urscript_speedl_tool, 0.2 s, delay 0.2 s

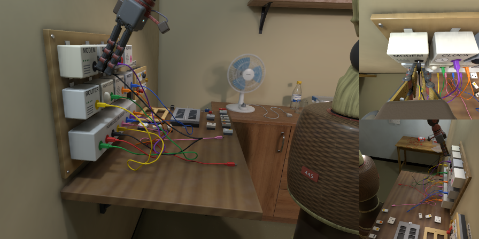R -192 69 660, -50 86 4, 7 -1 100, 11. Base. Camera 405, 1 31 95, 100 -4 0

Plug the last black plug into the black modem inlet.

speedl(in_tool([0.013, 0.002, -0.016, 0.02, -0.55, 0.01]), a=5)
rq_move(255)
set_base([0.000, 0.000, 0.00])
